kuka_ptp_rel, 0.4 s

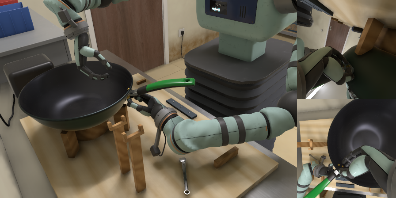R joints 76 45 -55 78 133 -99 128, 525 -68 1080, -42 78 -46, 44 -27 -86, 14, tips 13 26 104, 18 53 105, 4 53 105. L joints 36 21 -36 74 161 -69 169, 488 -35 997, 53 -76 38, 78 61 13, 5, tips 15 -26 90, 15 -52 91, 5 -37 63. Torso joints 302. Base. Camera 831 484 1397, -52 -65 -56, -75 66 -7

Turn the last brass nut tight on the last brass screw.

L: PTP_REL {A1 -0.06, A2 -0.06, A3 -0.07, A4 0.24, A5 -0.20, A6 0.30, A7 -0.02}
L: GRIP(0.0)
L: SET_thumb({thumb_x -0.1, thumb_y -4.8, thumb_z -0.3})
L: SET_index({index_x 0.0, index_y 5.2, index_z -0.1})
